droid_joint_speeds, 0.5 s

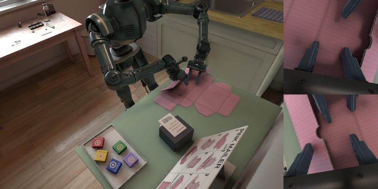R joints 61 25 -75 98 67 -66 -19, 458 29 41, 15 47 -87, 99 -7 13, 69. L joints 83 40 -105 93 100 -44 -33, 494 94 18, 10 -49 -87, -98 -20 0, 44. Torso joints 359. Base. Camera 915 -695 783, -53 46 -71, 70 71 -7

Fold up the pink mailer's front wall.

[0.00, 0.00, 0.00, 0.00, 0.00, 0.00, 0.00, 0.38, 0.00, 0.01, 0.00, 0.00, 0.00, 0.00, 0.00, 0.60, -0.001, 0.000, 0.000, 0.000]
